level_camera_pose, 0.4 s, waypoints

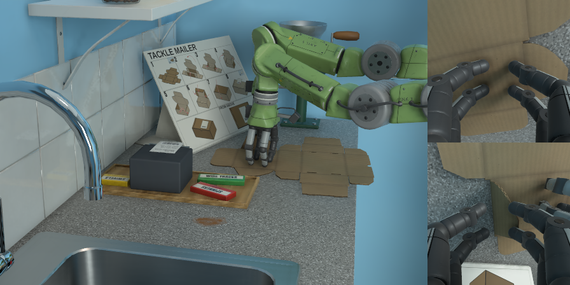R 139 476 1620, -5 97 -25, -17 -26 -95, 26, tips 18 -22 147, 18 20 147, -18 20 147, -18 -21 147. L 128 515 1498, -4 100 2, -39 0 -92, 22, tips 18 19 145, 18 -19 145, -18 -20 147, -18 21 147. Base. Camera 532, 0 30 95, 100 -1 0
R535619655495597475483474405026t500500500i500500500m500500500r500500500 L532629625496600502461500408022t500500500i500500500m500500500r500500500 B500500500

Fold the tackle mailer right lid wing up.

R535619655496600497484496401014t500507497i500493498m500493498r500507498 L532630624495600502461500408031t499501501i500494503m500499500
